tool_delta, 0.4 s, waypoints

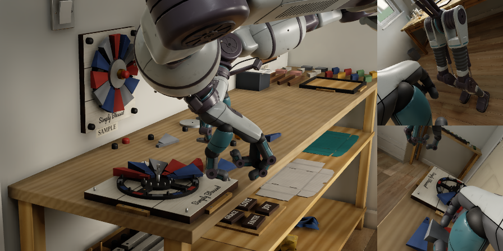R 81 461 1527, 9 100 -4, -49 1 -87, 16, tips 24 33 134, 26 82 136, 9 55 79. L 109 438 1178, -1 100 0, -98 -1 -21, 25, tips 24 -27 133, 25 -90 135, 9 -55 93. Base. Camera 531, 1 27 96, 100 -2 0

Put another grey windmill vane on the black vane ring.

R529645492508504456485t502517493i503481490m500500500 L500501501501500500500t500500500i500500500m500500500 B500500500
